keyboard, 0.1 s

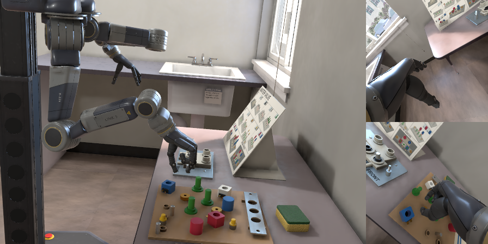R 31 462 1074, 1 100 0, 98 -1 19, 12, tips 15 28 124, 15 66 125, 7 44 75, -10 40 66, -22 39 59. L -250 351 1809, 0 100 0, -99 0 -10, 96, tips 15 12 123, 21 -106 124, 4 -106 125, -13 -107 122, -28 -104 102. Base. Camera 556, 2 28 96, 100 -8 0

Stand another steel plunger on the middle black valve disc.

R> a3 r1 s23
